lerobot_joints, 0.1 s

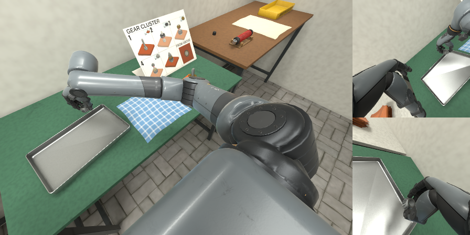R joints 54 33 -49 92 49 -68 22, 652 -3 933, 1 -1 -100, 79 61 0, 30, tips 16 22 123, 26 69 125, 6 69 125, -14 63 121. L joints 105 108 -82 125 -87 70 -137, 461 232 1134, 0 0 -100, -100 0 0, 96, tips 17 13 122, 29 -106 123, 6 -107 125, -18 -107 121. Torso joints 631. Base. Camera 108 -47 1377, 45 -39 -80, -65 -76 0
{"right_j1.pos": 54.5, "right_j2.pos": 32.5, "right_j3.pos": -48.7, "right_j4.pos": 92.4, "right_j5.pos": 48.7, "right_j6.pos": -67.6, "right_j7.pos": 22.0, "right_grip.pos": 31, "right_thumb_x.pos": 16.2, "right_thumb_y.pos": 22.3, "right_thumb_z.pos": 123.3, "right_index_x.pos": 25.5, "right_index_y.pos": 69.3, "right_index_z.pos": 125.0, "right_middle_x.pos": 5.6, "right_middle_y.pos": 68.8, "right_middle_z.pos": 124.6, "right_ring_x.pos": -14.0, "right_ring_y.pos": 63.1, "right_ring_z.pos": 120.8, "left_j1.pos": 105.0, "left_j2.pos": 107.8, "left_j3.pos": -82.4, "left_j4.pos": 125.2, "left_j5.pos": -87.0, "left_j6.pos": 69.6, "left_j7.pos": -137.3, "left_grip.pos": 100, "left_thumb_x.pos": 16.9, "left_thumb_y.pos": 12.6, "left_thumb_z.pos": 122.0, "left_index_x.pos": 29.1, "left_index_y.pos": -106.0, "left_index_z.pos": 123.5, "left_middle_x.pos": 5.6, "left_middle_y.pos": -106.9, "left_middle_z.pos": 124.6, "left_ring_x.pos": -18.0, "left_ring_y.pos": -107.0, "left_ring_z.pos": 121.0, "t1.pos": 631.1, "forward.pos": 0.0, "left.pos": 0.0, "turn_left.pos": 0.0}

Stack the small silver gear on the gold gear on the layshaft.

{"right_j1.pos": 53.2, "right_j2.pos": 34.7, "right_j3.pos": -47.7, "right_j4.pos": 94.4, "right_j5.pos": 49.6, "right_j6.pos": -67.9, "right_j7.pos": 21.2, "right_grip.pos": 16, "right_thumb_x.pos": 18.4, "right_thumb_y.pos": 37.6, "right_thumb_z.pos": 120.2, "right_index_x.pos": 24.6, "right_index_y.pos": 59.1, "right_index_z.pos": 122.7, "right_middle_x.pos": 5.6, "right_middle_y.pos": 63.6, "right_middle_z.pos": 123.1, "right_ring_x.pos": -14.2, "right_ring_y.pos": 63.0, "right_ring_z.pos": 120.8, "left_j1.pos": 105.1, "left_j2.pos": 107.7, "left_j3.pos": -82.4, "left_j4.pos": 125.2, "left_j5.pos": -87.0, "left_j6.pos": 69.7, "left_j7.pos": -137.2, "left_grip.pos": 100, "left_thumb_x.pos": 16.9, "left_thumb_y.pos": 12.6, "left_thumb_z.pos": 122.0, "left_index_x.pos": 29.1, "left_index_y.pos": -106.0, "left_index_z.pos": 123.5, "left_middle_x.pos": 5.6, "left_middle_y.pos": -106.9, "left_middle_z.pos": 124.6, "left_ring_x.pos": -18.0, "left_ring_y.pos": -107.0, "left_ring_z.pos": 121.0, "t1.pos": 631.2, "forward.pos": 0.0, "left.pos": 0.0, "turn_left.pos": 0.0}
